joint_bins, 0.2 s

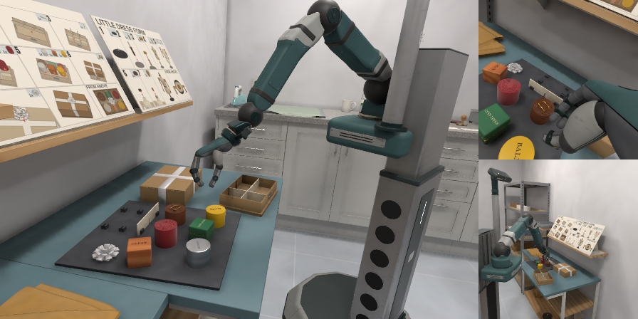R joints -70 49 100 -11 30, 251 603 119, -24 24 -94, 69 72 1, 16, tips 16 31 124, 21 62 125, 4 62 125. Torso joints 680. Base. Camera -383 1076 439, 69 -65 -30, -67 -74 6

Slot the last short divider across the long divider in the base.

126 141 112 115 151 41 128 128 128 128 128 128 128 128 128 128 128 128 128
